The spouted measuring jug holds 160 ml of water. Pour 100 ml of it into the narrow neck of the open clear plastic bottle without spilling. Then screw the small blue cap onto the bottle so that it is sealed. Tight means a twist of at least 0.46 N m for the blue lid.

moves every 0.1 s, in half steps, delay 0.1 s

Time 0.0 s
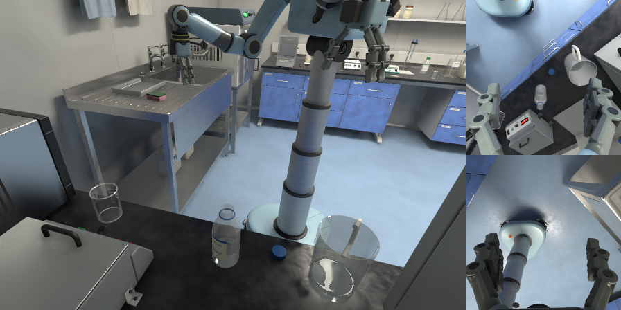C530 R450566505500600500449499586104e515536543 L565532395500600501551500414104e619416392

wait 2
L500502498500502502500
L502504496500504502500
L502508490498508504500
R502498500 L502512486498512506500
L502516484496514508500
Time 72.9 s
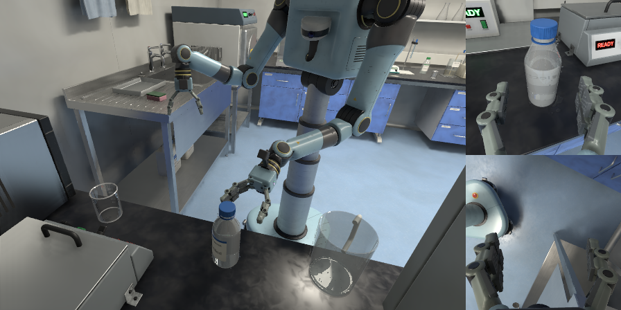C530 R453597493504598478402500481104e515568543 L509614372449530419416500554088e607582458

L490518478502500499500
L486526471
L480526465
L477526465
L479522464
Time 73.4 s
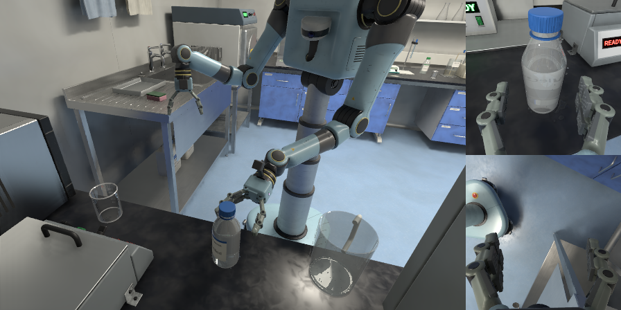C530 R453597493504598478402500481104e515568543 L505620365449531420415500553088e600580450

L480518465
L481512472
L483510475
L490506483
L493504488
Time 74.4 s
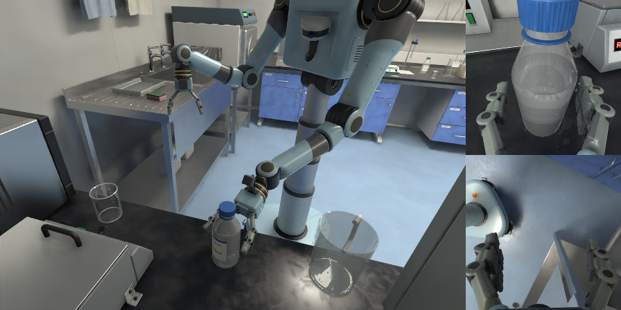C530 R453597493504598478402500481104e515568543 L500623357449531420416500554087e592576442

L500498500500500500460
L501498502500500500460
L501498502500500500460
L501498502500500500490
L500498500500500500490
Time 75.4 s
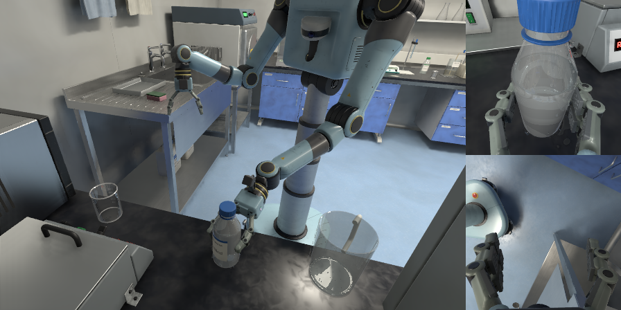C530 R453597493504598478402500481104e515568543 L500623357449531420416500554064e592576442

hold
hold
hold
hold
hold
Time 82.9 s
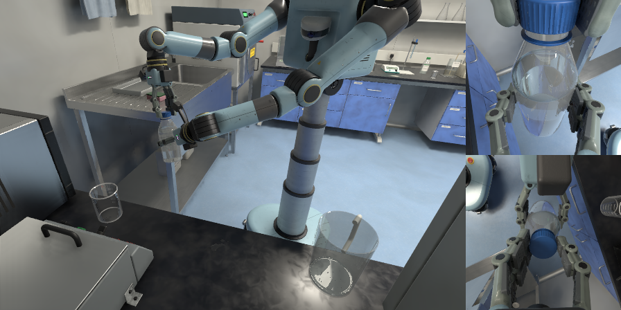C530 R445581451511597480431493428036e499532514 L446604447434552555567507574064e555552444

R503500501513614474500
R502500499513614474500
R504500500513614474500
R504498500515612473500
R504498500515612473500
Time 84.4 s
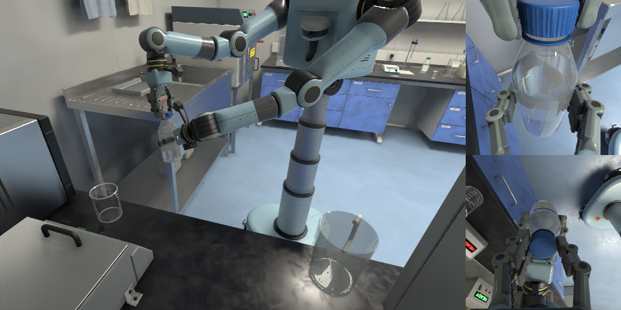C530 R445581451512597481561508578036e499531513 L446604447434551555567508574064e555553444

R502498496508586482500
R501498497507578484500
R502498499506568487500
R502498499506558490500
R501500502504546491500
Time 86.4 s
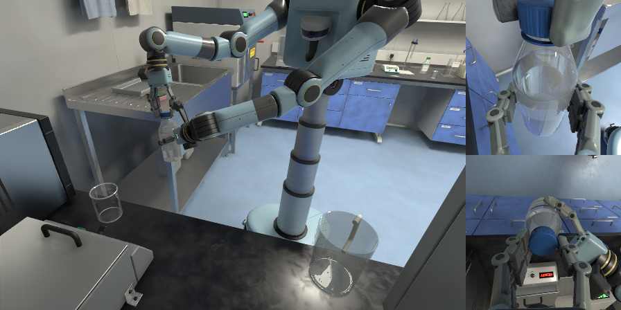C530 R445581451512597479598485487037e499532514 L446604448435552556568508573065e555552444

R503498501502518496500
hold
R503498501501508497500
hold
hold
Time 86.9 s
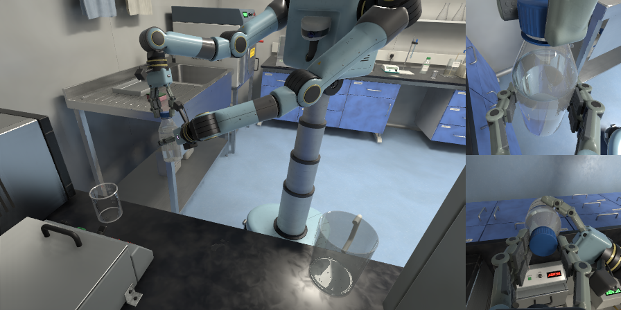C530 R445581451512597479596484478037e499532514 L446604448435551555568508573065e555552444

L497498499
hold
hold
R503498501502506499500
R503498501502512496500
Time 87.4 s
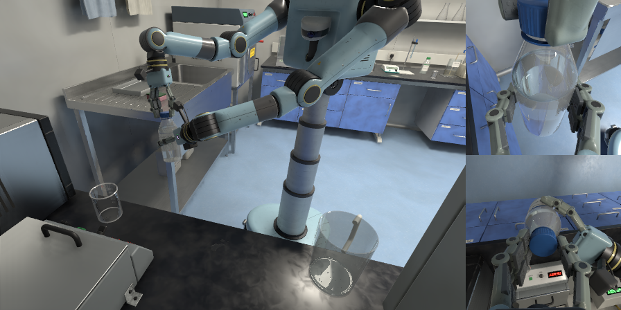C530 R445581451512597479596483477036e499532514 L446604448434551555567508574064e555553444

R503498501502518496500
R503498501501520495500
R503498501501520495500
R503498501502520496500
R503498501502518496500
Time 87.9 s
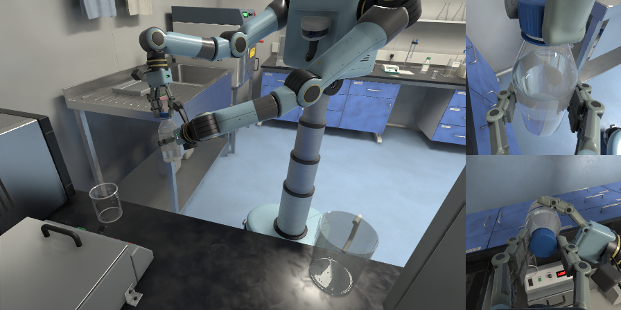C530 R445581451512597479591481462036e499532514 L446604448435551555568507573064e555552444

R503498501502516496500
R503498501501512497500
hold
hold
hold
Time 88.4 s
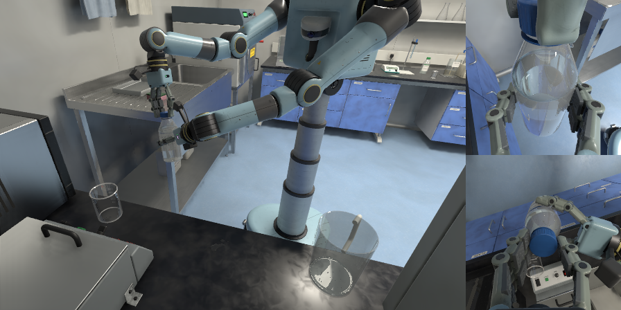C530 R445581451511597479588480457036e500532514 L446604448435551556568508573064e555552444

R502498499501510497500
R503498501501518495500
R503498501503524494500
R503498501503522494500
R503498501502516496500
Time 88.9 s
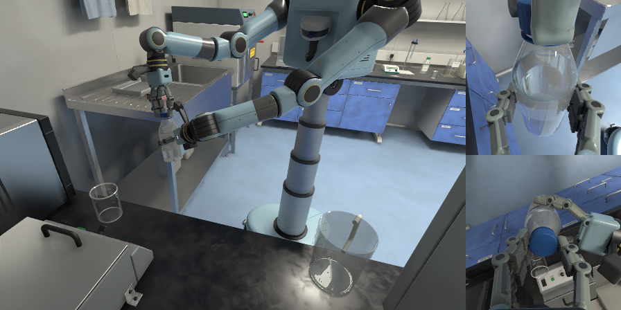C530 R445581451512597479582479447037e499532514 L446604448435551556568508573065e555552443

hold
hold
hold
R504498500501504497517
hold
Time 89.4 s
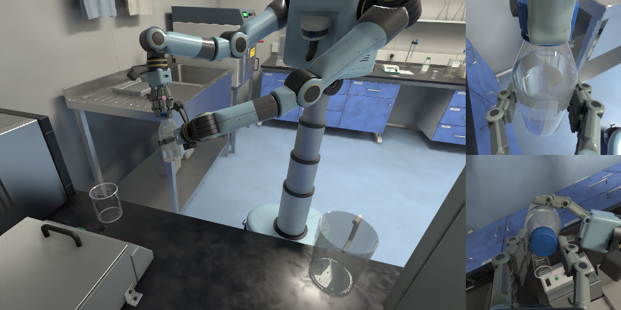C530 R445581451512597479581478445039e499532514 L446604448434551556568508573064e555552444

hold
hold
hold
hold
R499492503500500500510 L503498501500502500500
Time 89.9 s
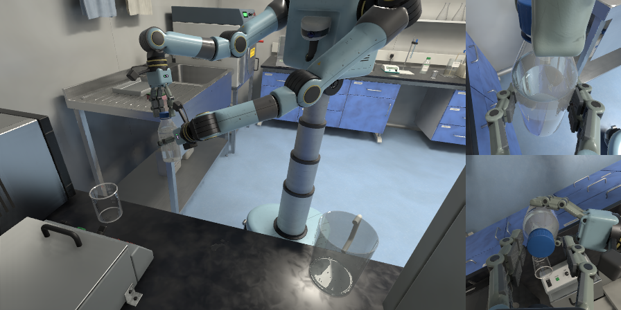C530 R445581451512597479580478444054e499532514 L445604448434552554566508574064e555553444

R499484505
R495470512 L502496499
R493464520500500500510 L501496497
R486460536 L500500488501494502500
R482466549 L500506477502488503500
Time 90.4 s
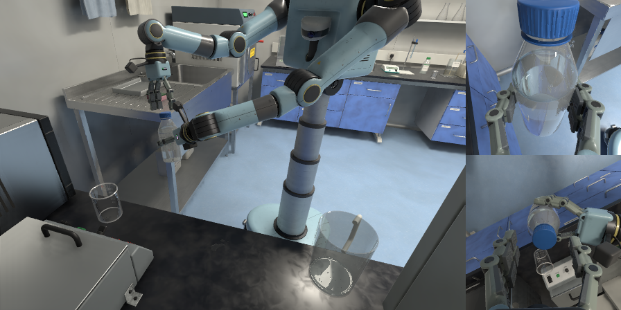C530 R443575454512597479580478444070e498532514 L445604447434552555567507574064e555552444

R478474559 L499514454501480506500
R480484558500500500500 L497518435502470508500
R484492544 L498520416503462510500
R491494528 L498518409504456511500
R497496515 L499512402503454512500
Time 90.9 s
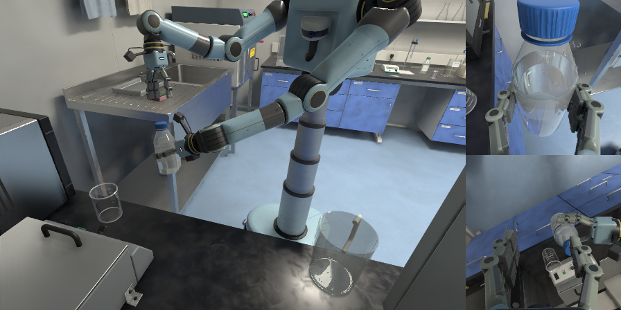C530 R438570466512597479580478444070e496536521 L444609432420546538547509588064e559556441

L503510401503454512500
L507504399503454512500
R500498500 L510502402503454512500
L515498401502454511500
L520496403502452511500
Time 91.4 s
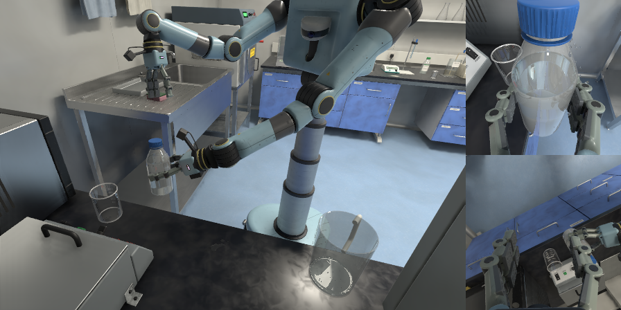C530 R438570467512597479580478444070e495536522 L446611405406535501504509600064e565560438

L528496405502452511500
L536496406502452511500
L546496407502454508500
L553498412502454508500
L562500416501454506500
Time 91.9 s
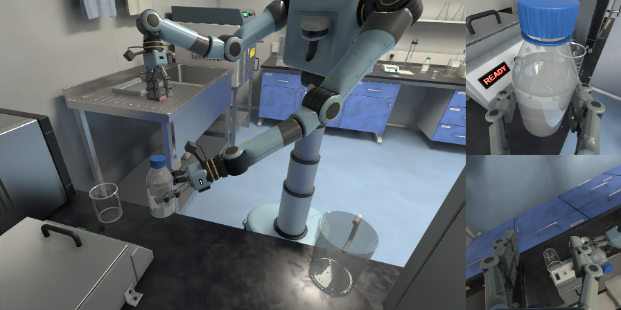C530 R438570467512597479580478444070e495536522 L455611381411529464464505593064e571565438

L571504420503452505500
L588506424505452504500
L602510429504452502500
L617518439504454500500
L621516449503456501500
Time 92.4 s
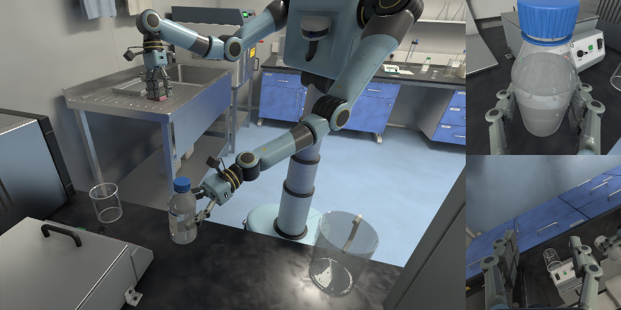C530 R438570467512597479580478444070e495536522 L478614362432529433430500571064e582571440

L615518464502464499500
L597514476501472497500
L568510486501482497500
L540504493499490498500
L517500497500494500500
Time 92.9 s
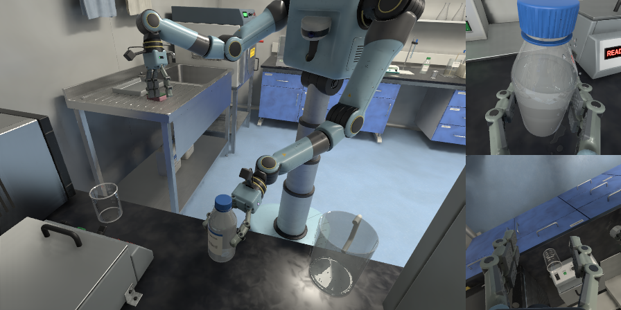C530 R438570467512597479580478444070e495536522 L498618356447531421417500556064e592577442

hold
hold
hold
L501498502
L503500501
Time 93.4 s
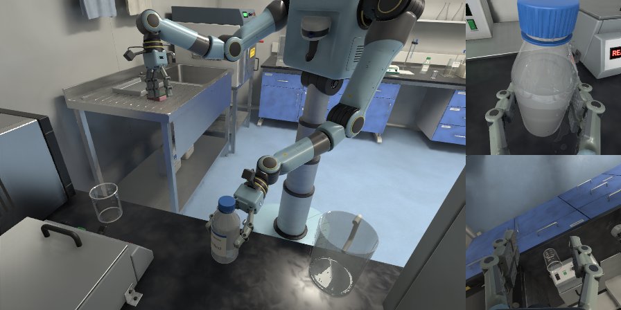C530 R438570467512597479580478444070e495536522 L499619356449531420416500554064e593577443

L504504502
L504508502
L502512503
L502512503
L502512503499500498500
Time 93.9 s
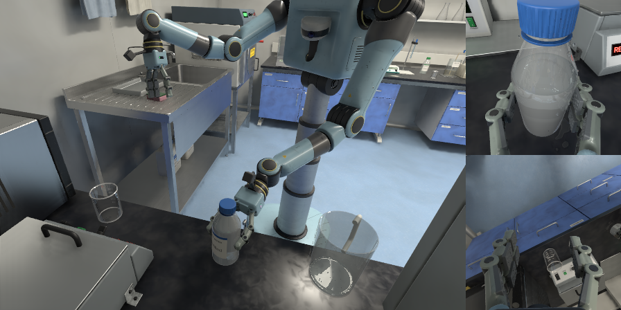C530 R438570467512597479580478444070e495536522 L500621356449531420416500554064e593577443

L504510502
L503506501
L503504501500500500522
hold
hold
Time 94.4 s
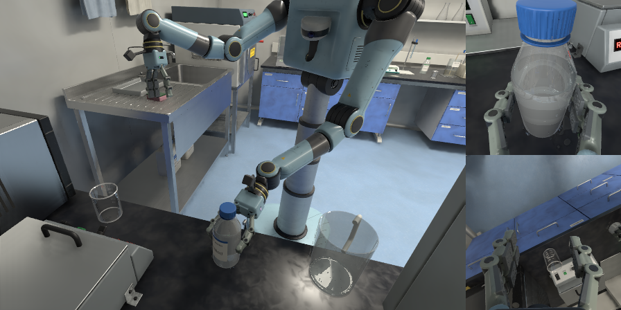C530 R438570467512597479580478444070e495536522 L500623356449531420416500554074e592577442

hold
hold
L504498507
L508496514
L516490523
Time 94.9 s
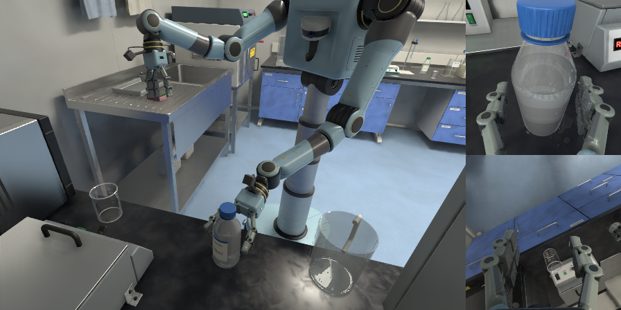C530 R438570467512597479580478444070e495536522 L500623357449531420416500554088e592577443

L521486532
L527478542
L531470549
L535462553
L534458554
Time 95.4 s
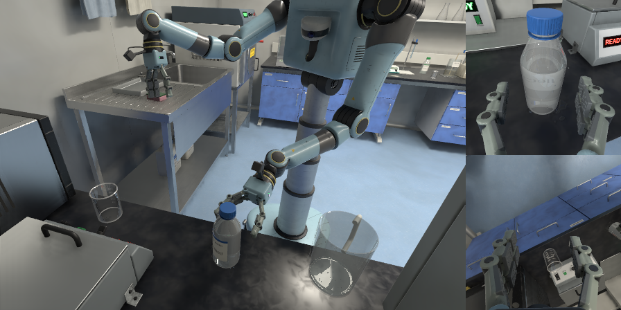C530 R438570467512597479580478444070e495536522 L507618367449532420416500554088e601581451

L532458551
L528462544
L520472530
L513482518
L505490509
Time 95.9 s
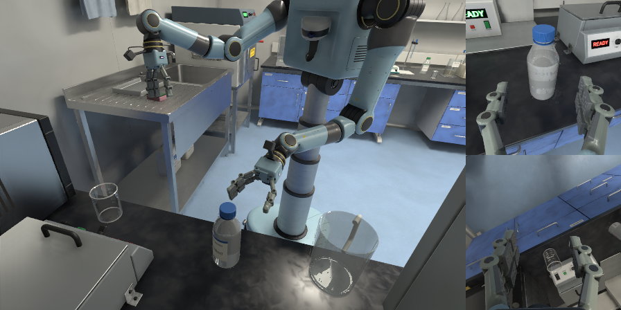C530 R438570468512597479580478444070e495536522 L514609378449532420416500554088e612583464

hold
hold
hold
hold
hold
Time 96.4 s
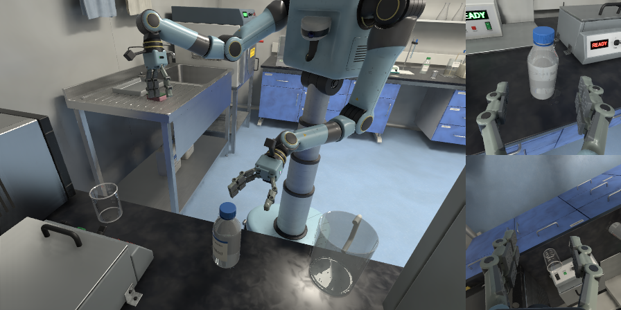C530 R438570467512597479580478444070e495536522 L514609379449531420416500554088e612583464

hold
hold
hold
hold
hold
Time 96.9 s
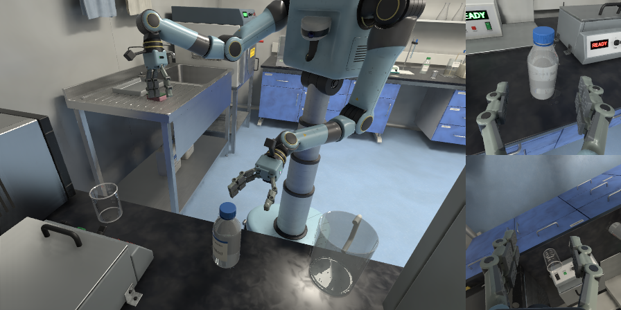C530 R438570467512597479580478444070e495536522 L514609379449531420416500554088e612583464

hold
hold
hold
hold
hold
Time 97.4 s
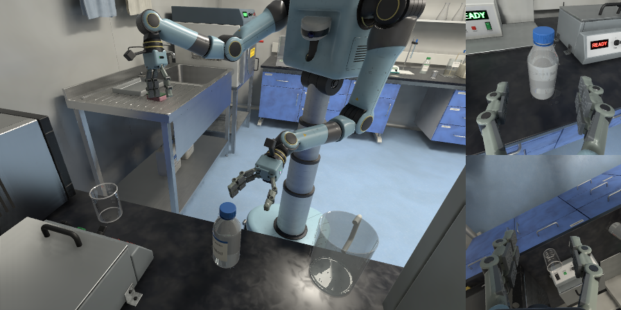C530 R438570467512597479580478444070e495536522 L514609379449531420416500554088e612583464

done
